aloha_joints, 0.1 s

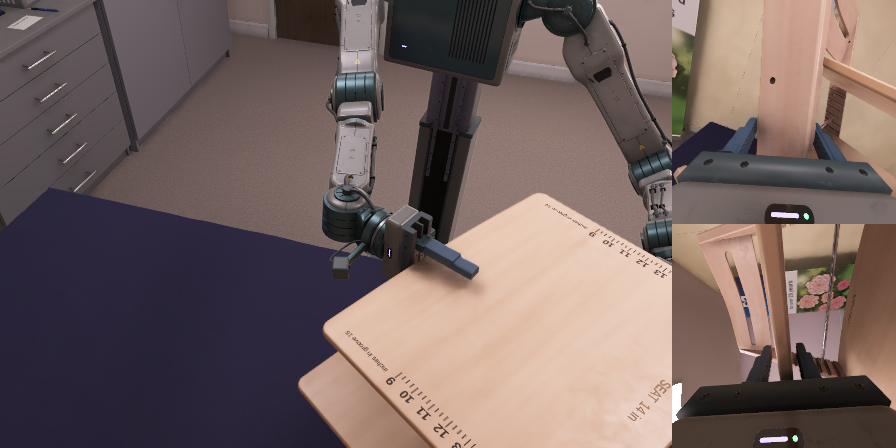R joints 70 -22 23 -98 53 4, 835 241 519, 28 96 3, 1 3 -100, 34. L joints 14 44 95 13 -23 50, 720 547 428, 99 14 -4, 15 -93 35, 75. Torso joints 862. Camera 1361 283 1067, -68 -30 -67, -42 91 2
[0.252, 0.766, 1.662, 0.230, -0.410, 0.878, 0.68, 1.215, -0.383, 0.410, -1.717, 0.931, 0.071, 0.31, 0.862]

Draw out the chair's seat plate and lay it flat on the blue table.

[0.252, 0.767, 1.660, 0.235, -0.406, 0.877, 0.59, 1.214, -0.383, 0.411, -1.719, 0.931, 0.072, 0.00, 0.862]
